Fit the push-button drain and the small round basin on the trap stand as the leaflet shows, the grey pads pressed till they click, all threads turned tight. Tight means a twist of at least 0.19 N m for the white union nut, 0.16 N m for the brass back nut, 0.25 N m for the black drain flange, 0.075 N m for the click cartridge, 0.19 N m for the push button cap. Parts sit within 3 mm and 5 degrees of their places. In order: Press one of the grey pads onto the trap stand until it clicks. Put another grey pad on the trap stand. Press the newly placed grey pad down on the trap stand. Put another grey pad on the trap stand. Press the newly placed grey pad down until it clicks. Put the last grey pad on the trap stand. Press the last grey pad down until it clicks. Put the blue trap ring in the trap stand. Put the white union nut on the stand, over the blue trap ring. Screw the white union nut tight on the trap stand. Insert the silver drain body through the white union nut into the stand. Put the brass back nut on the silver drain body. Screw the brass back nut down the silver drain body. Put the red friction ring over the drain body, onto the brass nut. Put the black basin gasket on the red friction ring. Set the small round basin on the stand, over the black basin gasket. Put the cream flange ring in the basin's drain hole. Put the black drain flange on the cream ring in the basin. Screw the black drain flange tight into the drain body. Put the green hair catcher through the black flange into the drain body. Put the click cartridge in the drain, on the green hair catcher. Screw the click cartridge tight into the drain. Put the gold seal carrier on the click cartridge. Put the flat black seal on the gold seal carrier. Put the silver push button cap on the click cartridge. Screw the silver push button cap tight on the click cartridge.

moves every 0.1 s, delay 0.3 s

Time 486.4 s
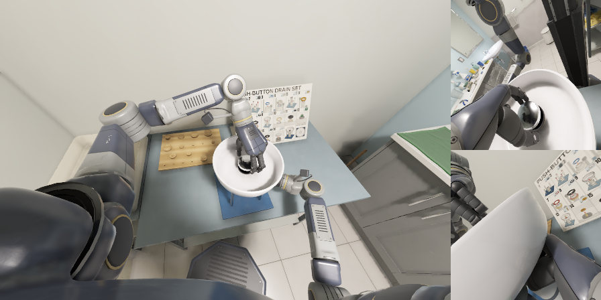C552 R517629321403514480480500598014t515527625i515566625m507545562r490543556l478542551e562632228 L515605321500600500444500583066t515494625i524413626m506412625r490460564l479461558e431567327 E513552

Rt500499500i500501500 L493467499500494500500
Rt500498500i500503500 L481468500500484500500e473484493
Rt500497500i500503500 L468474501500474500500e453486484
Rt500492500i500507500m500499503r500499502l500499501 L460481502500467500500e443491475
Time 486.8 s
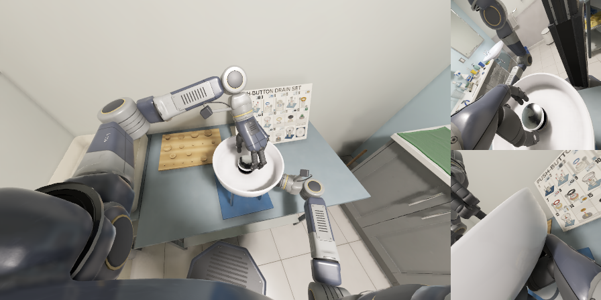C552 R517629321403514480480500598016t515525625i515567625m507545562r490543556l478542551e562632228 L515598321500600500443500582066t515494625i524413626m506412625r490460566l479461559e431565327 E513552

R500499499t500491500i500510500m500498507r500498504l500498504 L457486502500464500500e441494466
Rt500494500i500506500m500498507r500499503l500499503 L457486502500463500500e444493461
R510499501m500499507r500499506l501499505 L458487502500463500500e450491456
R525500504m500500505 L458487502500463500500e456489452
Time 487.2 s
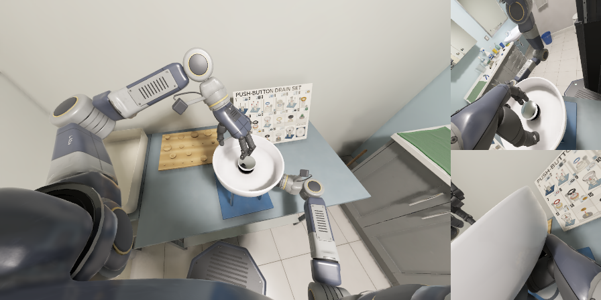C552 R517629320403514480480500598024t515520625i515573625m507545564r490542557l478541552e562632228 L500588322500600500414500551066t515494625i524413626m506412625r490460566l479461560e413558320 E513552

R536500506r500499505l501499504 L458486502499463500500e461486448
R540499507m500500502l500500502 L459487502499463500500
R539499507t500501500l500500502 L463491502500466500500
R538500507r500500501 L469498501500472501500
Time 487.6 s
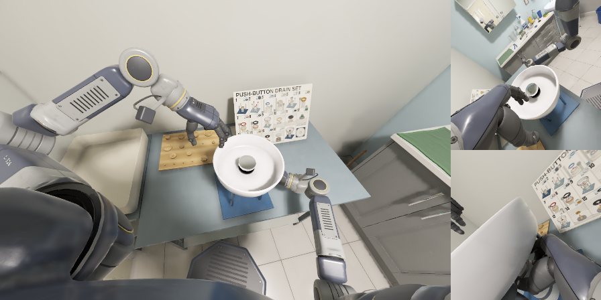C552 R524629322403514480480500598030t515516625i515577625m507543572r490541563l479539557e566631230 L482583324500600501400500496066t515494625i524413626m506412625r490460566l479461560e390555301 E513552

R538499507 L479503501500482501500e490494472
R538497508 L491502500500492500500
R538495508
R537492509e525485513
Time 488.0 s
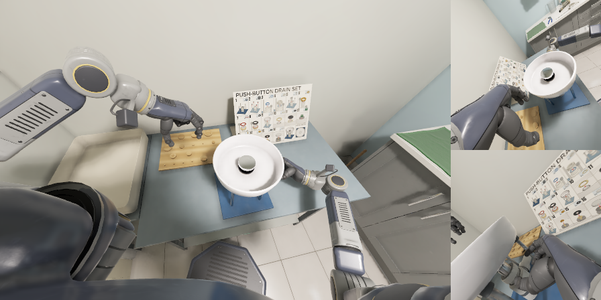C552 R541629326403514480480500598029t515516625i515577625m507543574r490540566l479539559e576628235 L466580325500600500413500451066t515494625i524413626m506412625r490460566l479461560e378551280 E513552

R528492506
R513496502
hold
hold
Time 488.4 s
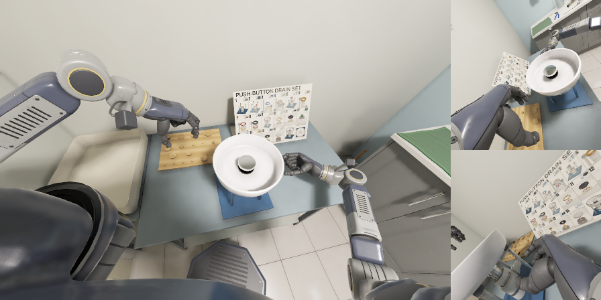C552 R557627329403514480480500598029t515516625i515577625m507543574r490540566l479539560e587622240 L465580325500600500415500448066t515494625i524413626m506412625r490460566l479461560e377550276 E513552

hold
hold
hold
L501499499
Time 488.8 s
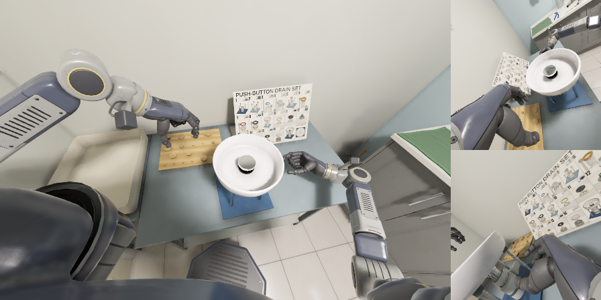C552 R559626330403514480480500598029t515516625i515577625m507543574r490540566l479539560e589621241 L465580325500600500415500448066t515494625i524413626m506412625r490460566l479461560e377550276 E513552

R500500499 L501499499
hold
hold
hold
hold
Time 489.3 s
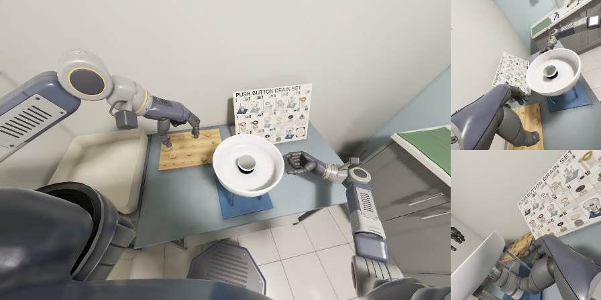C552 R559626330403514480480500598029t515516625i515577625m507543574r490540566l479539560e589621241 L465580325500600500415500448066t515494625i524413626m506412625r490460566l479461560e377550276 E513552

hold
hold
hold
hold
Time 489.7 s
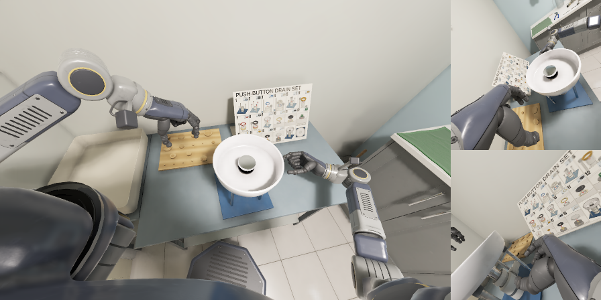C552 R559626330403514480480500598029t515516625i515577625m507543574r490540566l479539560e589621241 L465580325500600500415500448066t515494625i524413626m506412625r490460566l479461560e377550276 E513552

hold
hold
hold
hold
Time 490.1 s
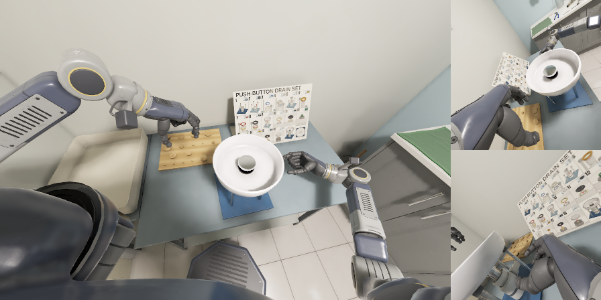C552 R559626330403514480480500598029t515516625i515577625m507543574r490540566l479539560e589621241 L465580325500600500415500448066t515494625i524413626m506412625r490460566l479461560e377550276 E513552

done
